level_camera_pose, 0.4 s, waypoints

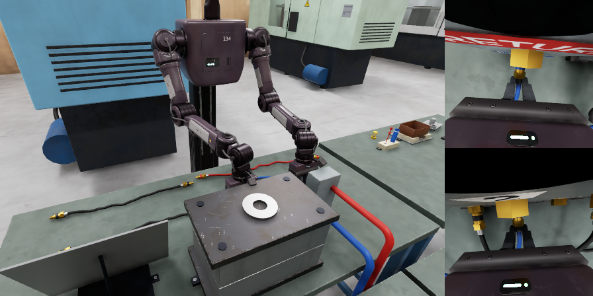R 82 652 686, 6 99 -15, -91 -1 -40, 13. L 339 653 799, 7 98 -16, -92 0 -40, 13. Base. Camera 1586, 1 51 86, 100 -1 0
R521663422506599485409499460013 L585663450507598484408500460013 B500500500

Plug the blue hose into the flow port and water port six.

R521663422507598483409499459024 L585663450508598483408500460029 B502500500
